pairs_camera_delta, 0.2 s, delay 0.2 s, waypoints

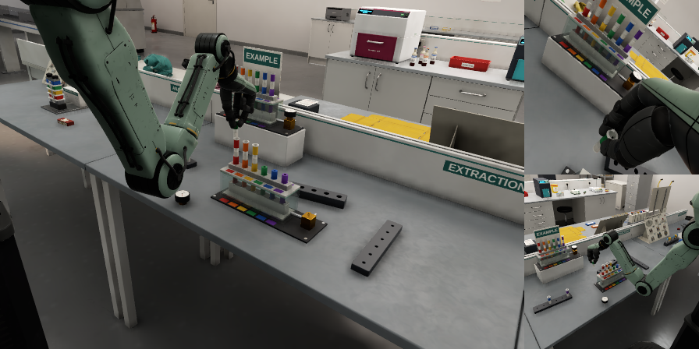R -81 -160 1113, -4 88 47, 54 -38 75, 1, tips 19 46 148, 32 67 151, 7 65 149, -14 51 68. Base. Camera 587, 5 -89 -45

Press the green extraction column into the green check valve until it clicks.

position x=+75 y=+27 z=-62 rotation rx=-0.4 ry=+0.3 rz=+0.0 grip=-1 thumb thumb_x=+2 thumb_y=+14 thumb_z=-5 index index_x=-3 index_y=-11 index_z=-4 middle middle_x=+0 middle_y=-4 middle_z=-2 ring ring_x=+0 ring_y=+0 ring_z=+0 | base forward=+1 left=+0 turn_left=+0.0
